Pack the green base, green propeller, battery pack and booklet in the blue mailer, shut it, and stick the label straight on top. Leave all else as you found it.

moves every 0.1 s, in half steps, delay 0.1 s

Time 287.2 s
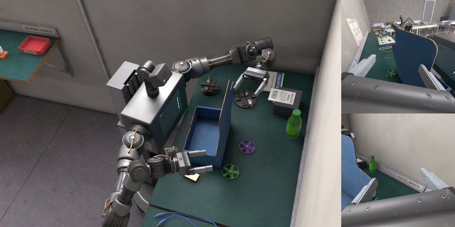C550 R499831457598510515518457411110e397859409 L546830545440518422427527563110e561860643

hold
R500488500 L499496490
R500470500 L496490474502502498500
R500442500 L491480447504504498500
R500416500 L489468423506506496500
R500400502e550430503 L486462407508508494500
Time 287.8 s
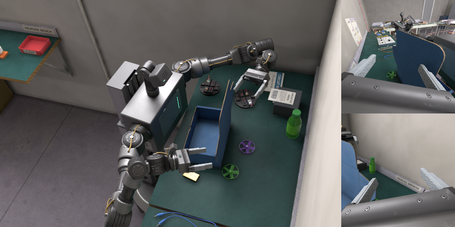C550 R499822457598510515518457411110e404854409 L545827537438520424429526565110e563855635

R500394502e536420508 L484458401510508495500
R498410500e517426513 L482460399510508493500
R496436500e505448510 L482460399510508493500
R498464500 L482460399513508491500
L484464401515508491500
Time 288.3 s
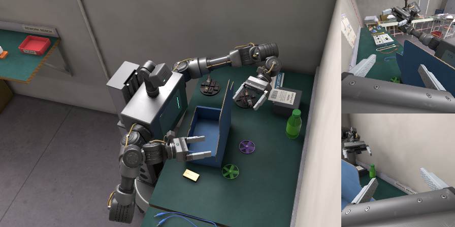C550 R499804457598511515518458411110e408839411 L541818513434530431435524573110e560832610

L487470419513506491500
L489478441510504493500
L496488470506502494500
L499494488
hold
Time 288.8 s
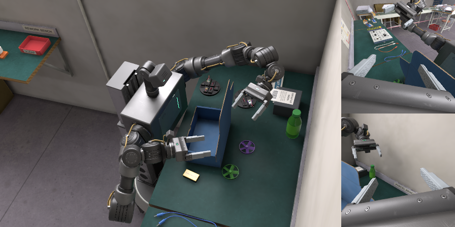C550 R499803457598510515518458411110e409839411 L538813501433539437440521577110e549815595

hold
hold
R500498500
R500492500e500492500 L500492502e500494500
R500478500e500478500 L502480502e500480500
R500464502e498464500 L500462502e500464500
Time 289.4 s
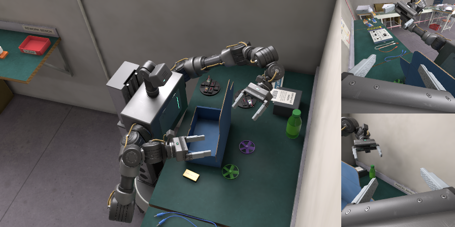C550 R499802457598510515518458411110e409838411 L538812501433539436439521577110e549813595

R498450502e502450500 L500450500e498450500
R498440502e504442502 L498440500e494440498
R500440500e504444502 L500440500e494442498
R500446500e502448500 L500446502e496448498
R500454500e500452500 L500452500e500454500
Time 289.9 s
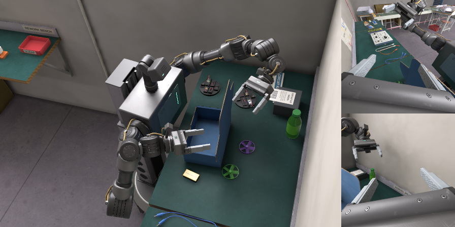C550 R499790457598510515518458411110e409825411 L538800501433539436439521577110e548801594

R500454500e500452500 L500454500e502454500
R500452500e500450500 L500450500e500452500
R500450500e500450500 L500450502e500450500
R500448500e500450500 L500450502e500450500
R500450502e500450500 L500450500e500452500
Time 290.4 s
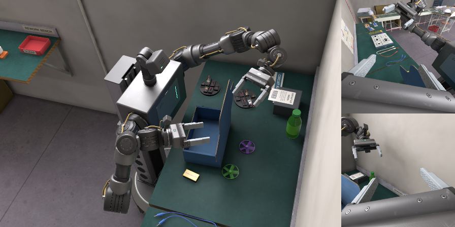C550 R499778457598510515518458411110e409813411 L538788501433539436439521577110e548789594

R500452502e500452500 L500452500e500454500
R500458500e498456500 L500456500e502456502
R500466500e494462498 L500466500e508466502
R500480500e494476498 L500480500e508480502
hold
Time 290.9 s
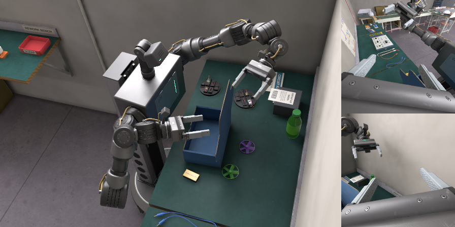C550 R499768457598510515518457411110e409804411 L538778501433539436439522577110e549780595

hold
hold
hold
hold
hold
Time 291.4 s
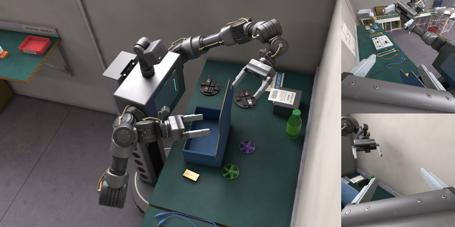C550 R499768457598510515518458411110e409804411 L538778501433539436439521577110e549780595

B498500504
B495500511
B491500520
B488500528
L500498508 B485500535
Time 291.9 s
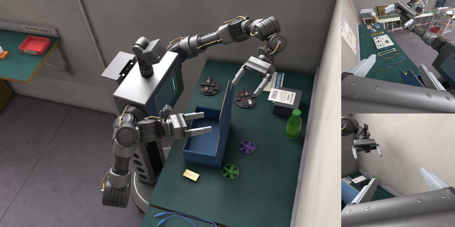C550 R502768462597510520522458412110e413804412 L539778507436539433436521574110e545780602

L500498506500498500500 B482499542
R500500502 B478499549
L500498502 B475499555
R498498506 B473499559
B471498566
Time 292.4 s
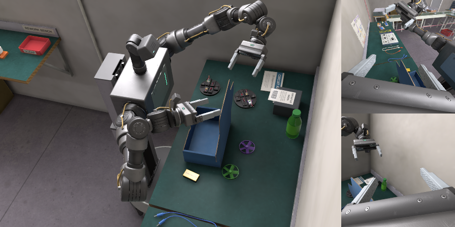C550 R508768479593510535536458417110e427804415 L538778531448539424424521562110e532780622

R500498502 L498500502 B468498572
B467498575
B465497578
B463497582
B462497584
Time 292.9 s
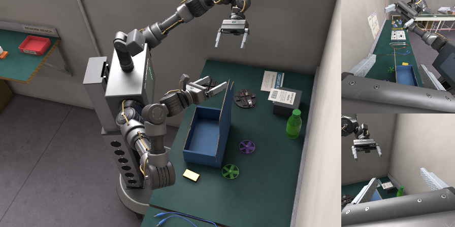C550 R513768516578510561559458432110e457804431 L526778573474539412409521536110e489780661

B462497584
B461497587
B461497586
B461497587
B462497586
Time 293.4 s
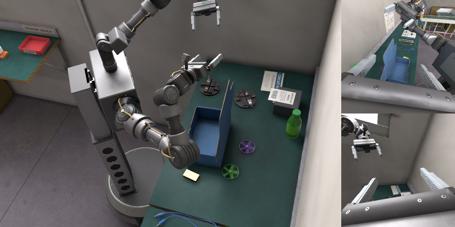C550 R506768552556510582577458453110e479804454 L501778611502539408403521507110e439780683

B462497585
B463497582
B464497578
B466497575
B469497569
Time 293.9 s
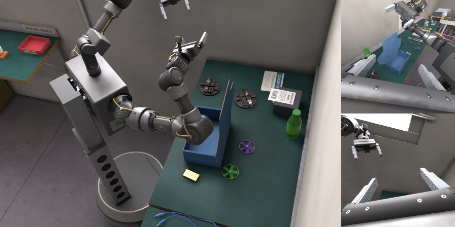C550 R489768583529510595588457478110e492804481 L467778638529539412405521478110e387780688

B471497565
B473498558
L502500498 B475498552
B478498546
R502500496 B482498540
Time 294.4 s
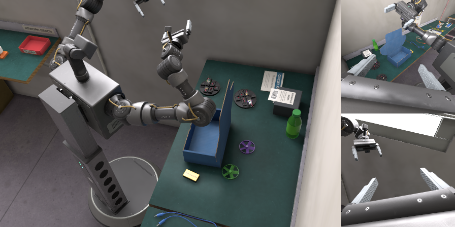C550 R472768601508510599590457497110e496804503 L438778650547539421412521458110e350780683

B485499534
B489499526
R502500500 L504500500 B492499520
R502500498 B495499513
L504500498 B498499505
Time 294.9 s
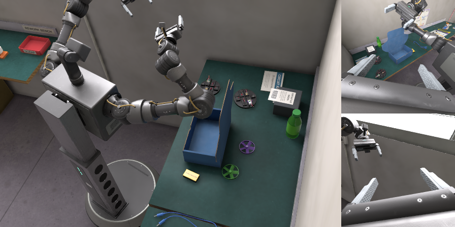C550 R464768607500510599590458505110e496804511 L427778653554539425416521451110e335780678

B500499494
B500499482
B500499470
R502500494 L502500496500502500500 B500499458
B500499447
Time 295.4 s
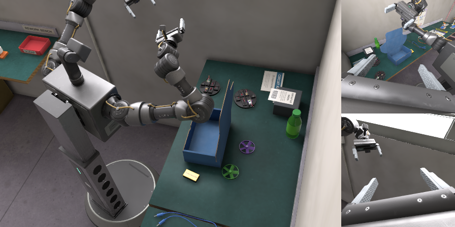C550 R468768597508510599590458497110e493804499 L435778646547539421412521458110e346780678

B500499438
R500500496 B500499429
L500500498 B500499425
B500499421
R498498498 L498498498 B499499419
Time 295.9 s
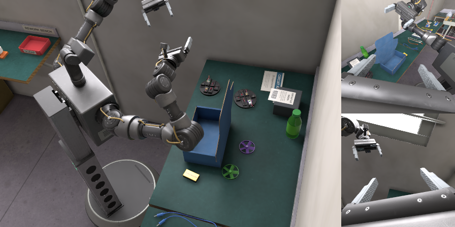C550 R476768568530510595588458477110e480804470 L454778623528539412405521479110e371780674

B499499419
B499499420
B499499425
B499499433
B499499440
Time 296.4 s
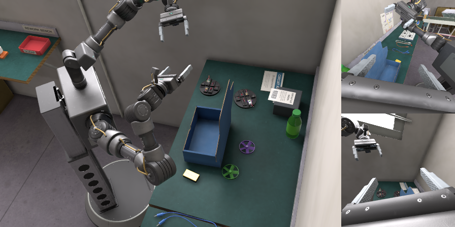C550 R475768525557510581577458452110e446804429 L471778584500539408403521509110e411780658

B499499450
R500500504 B499499460
R500500504 B499499470
L500500504 B499499482
R500500506 L500500506
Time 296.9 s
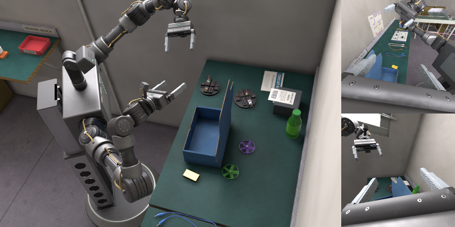C550 R471768508568510573569458442110e428804416 L475778567487539409405521522110e425780648

hold
hold
hold
hold
hold
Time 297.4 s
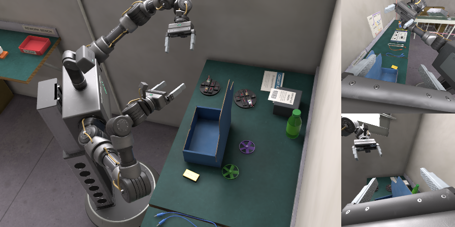C550 R470768509568510573569458442110e429804416 L474778568487539409405521522110e424780648

hold
hold
L509516511500492502500 B500500500
L519538519502484504500
L534566534504474506500
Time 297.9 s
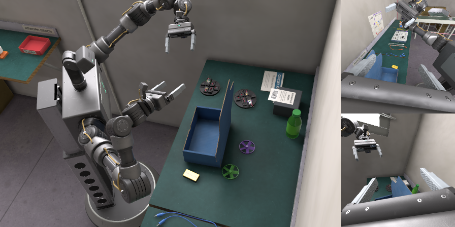C550 R470768508568510573569458442110e429804416 L476781569491539408404520518110e425783651

L545586547504466508500
L551600553505462510500
L549602555505460510500
L545600553505460510500
L543600553506460508500
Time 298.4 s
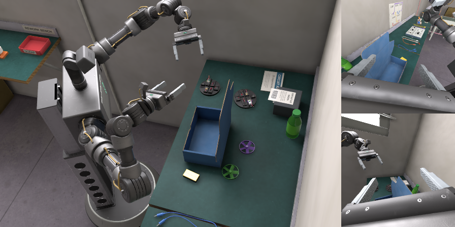C550 R471768509568510573569458442110e429804416 L487803581515543411401512489110e425803666

L543602553505460510500
L541604555505460510500
L539604556505460510500
L535604556506460508500
L533604556505460510500
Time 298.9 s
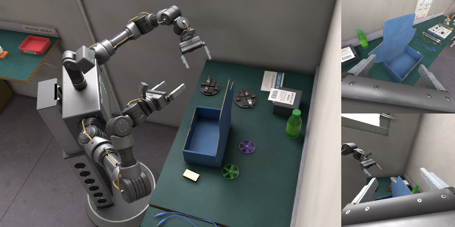C550 R471768509568510573569458442110e428804416 L496825592537548421408506461110e422817675

L533604556505458510500
L531604556505460510500
L529606558505460510500
L526608560505460510500
L526606562506458508500
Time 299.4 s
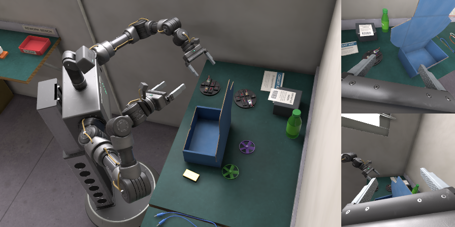C550 R471768509568510573569458442110e429804416 L504852607558556441428501431110e416832682

L522608561506458508500
L520606561505460510500
L516608561505462510500
L515606557506464508500
L509604551504468506500
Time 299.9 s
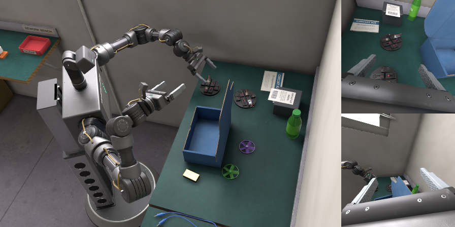C550 R470768509568510573569458442110e429804416 L509878621569563464454500411110e413844683

L506596540504474506500
L504578530502482504500
L503552520502490502500
L501526510
L500510504
